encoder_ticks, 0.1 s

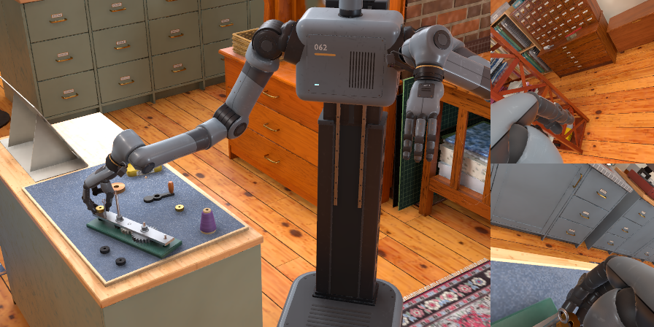R joints -1 24 28 84 -7 -70 55, 413 -668 71, 1 1 -100, 20 -98 -1, 19, tips 17 30 123, 25 65 124, 6 65 124, -13 41 59. L joints 43 65 -19 129 59 -98 53, 561 217 436, 0 1 -100, -100 1 0, 96, tips 17 13 122, 29 -106 123, 6 -107 125, -18 -107 121. Torso joints 720. Base. Camera 1977 251 1094, -85 -26 -45, -27 96 -3
2037,2320,2363,2998,1972,1249,2672,19,17,30,123,25,65,124,6,65,124,-13,41,59,2535,2782,1835,3514,2715,934,2656,96,17,13,122,29,-106,123,6,-107,125,-18,-107,121,720,0,0,2048

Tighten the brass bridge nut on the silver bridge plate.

2085,2303,2368,2957,1881,1183,2795,4,18,41,120,25,60,123,6,60,123,-13,42,57,2533,2784,1838,3518,2716,934,2657,96,17,13,122,29,-106,123,6,-107,125,-18,-107,121,720,0,0,2048
